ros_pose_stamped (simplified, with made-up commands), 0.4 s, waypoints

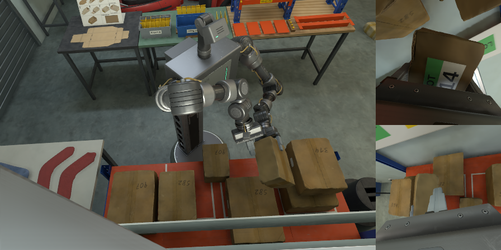R 509 -165 460, 57 -13 -81, -46 -87 -19, 0. L 540 -17 297, 76 -64 -2, 49 56 67, 99. Base. Camera 663 -600 1318, -43 32 -84, 67 74 -6
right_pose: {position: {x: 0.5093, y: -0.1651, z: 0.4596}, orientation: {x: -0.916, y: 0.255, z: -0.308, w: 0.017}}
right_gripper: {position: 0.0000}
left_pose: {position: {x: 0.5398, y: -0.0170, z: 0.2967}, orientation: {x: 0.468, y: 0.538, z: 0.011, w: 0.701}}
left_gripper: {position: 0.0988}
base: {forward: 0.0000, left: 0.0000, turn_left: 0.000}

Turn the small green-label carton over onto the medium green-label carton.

right_pose: {position: {x: 0.5083, y: -0.1649, z: 0.4600}, orientation: {x: -0.916, y: 0.255, z: -0.309, w: 0.017}}
left_pose: {position: {x: 0.5550, y: 0.0405, z: 0.3360}, orientation: {x: 0.313, y: 0.634, z: -0.170, w: 0.687}}
left_gripper: {position: 0.0900}
